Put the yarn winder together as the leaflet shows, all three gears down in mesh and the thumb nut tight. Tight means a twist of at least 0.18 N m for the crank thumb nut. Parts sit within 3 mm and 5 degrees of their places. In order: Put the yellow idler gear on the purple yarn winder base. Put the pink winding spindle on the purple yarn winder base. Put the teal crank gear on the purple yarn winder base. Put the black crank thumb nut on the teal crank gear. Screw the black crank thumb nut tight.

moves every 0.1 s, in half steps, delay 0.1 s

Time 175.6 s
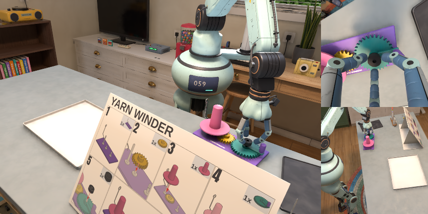C528 R573612410501600499509499400034t500475646i522512646m478513647e565486469

R500500500500390500500
R500500500500390500500
R500500500501388502500
R500500500499388502500
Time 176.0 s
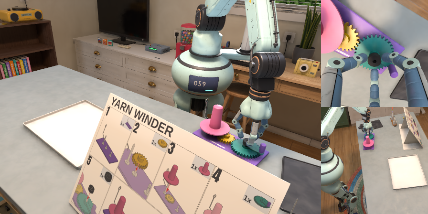C528 R573612410500600500580500441034t500475646i522512646m478513647e565486469

R500500500498388501500
R500500500500388500500
R500500500500390500500
R500500500501388502500
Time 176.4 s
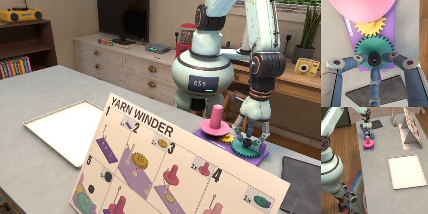C528 R573612410501600500598499521034t500475646i522512646m478513647e565486469

R500500500499386502500
R500500500498386501500
R500504500500390500500
R500508500500396500500
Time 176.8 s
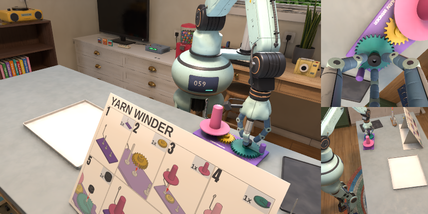C528 R573612410500600500548500588034t500475646i522512646m478513647e565486469

R500506500500434500500
R500502500500478500500
hold
hold
